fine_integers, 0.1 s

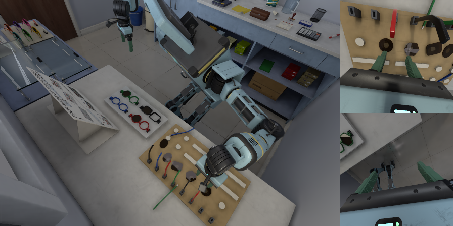R 401 -278 204, 0 0 -100, 0 -100 0, 110. L 437 585 77, 4 0 -100, 18 -98 1, 52. Base. Camera 702 662 793, -35 -49 -80, -85 52 6
40102,-27810,20424,-31410,0,-11,11000,43720,58484,7670,31226,2836,632,5207,0,0,0

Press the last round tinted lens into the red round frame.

40129,-27829,20387,-31416,1,-3,11000,43592,61518,7570,31100,4336,765,5207,1,0,0
